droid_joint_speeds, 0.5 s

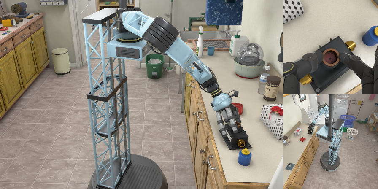R joints 57 81 48 123 22 -57 23, 702 -141 107, 64 -17 -75, -24 -97 2, 30, tips 0 -27 176, 30 103 174, 0 26 178, -30 105 171. Torso joints 841. Base. Camera 677 -1508 962, -30 83 -47, 94 33 -2

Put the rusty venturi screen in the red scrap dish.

[0.02, -0.07, 0.04, 0.04, 0.07, 0.01, -0.02, 0.90, 0.000, 0.000, 0.000, 0.000, 0.000, 0.000, 0.000, -0.002, -0.001, 0.000, -0.012, 0.005, 0.002, 0.000, 0.000, 0.000]
